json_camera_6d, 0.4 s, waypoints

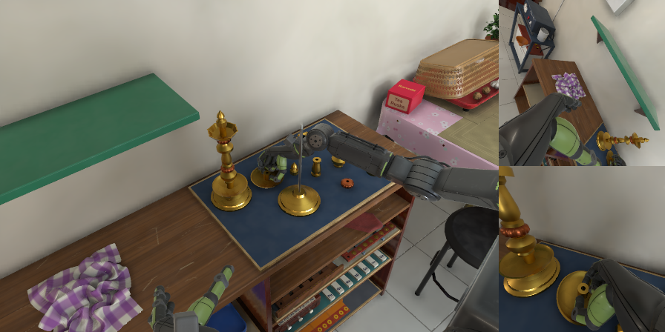R 53 36 1195, -36 87 34, -62 -50 61, 11, tips 17 29 107, 17 66 108, 6 44 75, -10 40 66, -21 39 60. L -84 178 577, 8 -47 88, 88 -38 -28, 96, tips 15 12 123, 21 -106 124, 4 -106 125, -13 -107 122, -28 -104 102. Base. Camera 841, -6 -75 -66
{"right": {"position": [0.053, 0.036, 1.195], "rotation": [-0.700, -0.012, -0.714, -0.616, -0.495, 0.612], "gripper": 0.011, "thumb": [0.017, 0.029, 0.107], "index": [0.017, 0.066, 0.108], "middle": [0.006, 0.044, 0.075], "ring": [-0.010, 0.040, 0.066], "little": [-0.021, 0.039, 0.060]}, "left": {"position": [-0.084, 0.178, 0.577], "rotation": [-0.462, -0.799, -0.385, 0.883, -0.376, -0.280], "gripper": 0.096, "thumb": [0.015, 0.012, 0.123], "index": [0.021, -0.106, 0.124], "middle": [0.004, -0.106, 0.125], "ring": [-0.013, -0.107, 0.122], "little": [-0.028, -0.104, 0.102]}, "base": [0.000, 0.000, 0.000]}

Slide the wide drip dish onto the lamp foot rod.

{"right": {"position": [0.054, 0.031, 1.192], "rotation": [-0.697, -0.010, -0.717, -0.617, -0.501, 0.607], "gripper": 0.000, "thumb": [0.018, 0.036, 0.103], "index": [0.018, 0.059, 0.105], "middle": [0.006, 0.044, 0.073], "ring": [-0.010, 0.040, 0.064], "little": [-0.021, 0.039, 0.059]}, "left": {"position": [-0.084, 0.177, 0.576], "rotation": [-0.461, -0.799, -0.386, 0.884, -0.375, -0.279], "gripper": 0.096, "thumb": [0.015, 0.012, 0.123], "index": [0.021, -0.106, 0.124], "middle": [0.004, -0.106, 0.125], "ring": [-0.013, -0.107, 0.122], "little": [-0.028, -0.104, 0.102]}, "base": [0.000, 0.000, 0.000]}
